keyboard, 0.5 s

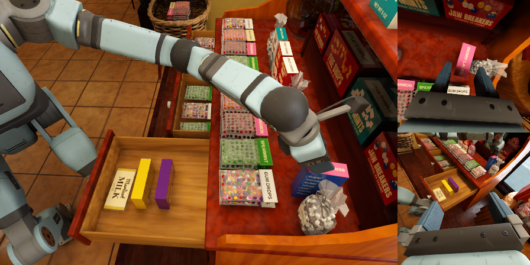R -379 287 35, 67 41 62, 75 -36 -56, 94. L 238 430 268, 61 79 -4, -6 0 -100, 49. Camera 1443, -3 79 62, 100 4 0

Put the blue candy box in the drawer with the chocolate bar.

L> d18 f17 w1 e5 z5
